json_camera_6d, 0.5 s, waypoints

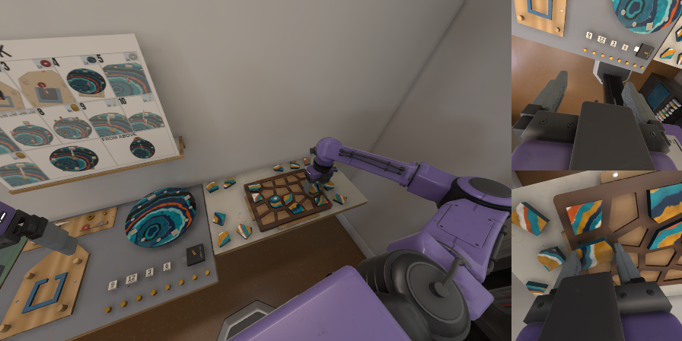R 246 72 727, 0 69 72, -94 24 -23, 57. L -388 153 295, 0 69 72, 90 -31 30, 94. Base. Camera 631, 0 -69 -72
{"right": {"position": [0.246, 0.072, 0.727], "rotation": [0.331, 0.683, -0.651, -0.944, 0.241, -0.227], "gripper": 0.057}, "left": {"position": [-0.388, 0.153, 0.295], "rotation": [-0.431, -0.654, 0.622, 0.903, -0.312, 0.296], "gripper": 0.094}, "base": [0.000, 0.000, 0.000]}

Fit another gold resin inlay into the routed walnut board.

{"right": {"position": [0.247, 0.076, 0.733], "rotation": [0.330, 0.682, -0.652, -0.944, 0.241, -0.225], "gripper": 0.048}, "left": {"position": [-0.388, 0.153, 0.295], "rotation": [-0.431, -0.655, 0.621, 0.903, -0.312, 0.297], "gripper": 0.094}, "base": [0.000, 0.000, 0.000]}
